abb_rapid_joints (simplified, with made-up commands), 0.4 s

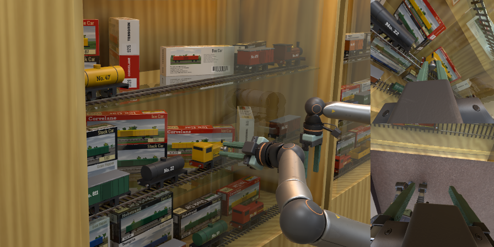R joints 131 34 -117 77 -58 97 -144, 484 -231 1090, 0 0 -100, 0 -100 0, 80. L joints 138 59 -109 122 -132 53 -50, 542 204 1251, 98 -16 -13, 1 -58 81, 17. Torso joints 288. Camera -251 1358 1647, 62 -76 -23, -77 -63 2
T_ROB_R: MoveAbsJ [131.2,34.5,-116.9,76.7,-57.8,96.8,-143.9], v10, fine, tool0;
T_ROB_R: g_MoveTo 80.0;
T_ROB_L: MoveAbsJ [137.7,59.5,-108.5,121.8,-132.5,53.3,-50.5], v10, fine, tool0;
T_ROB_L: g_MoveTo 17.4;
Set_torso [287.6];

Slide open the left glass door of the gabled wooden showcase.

T_ROB_R: MoveAbsJ [131.1,34.6,-116.9,76.6,-57.8,96.7,-144.0], v10, fine, tool0;
T_ROB_L: MoveAbsJ [136.9,57.7,-107.9,121.7,-133.5,53.4,-49.2], v30, fine, tool0;
T_ROB_L: g_MoveTo 0.4;
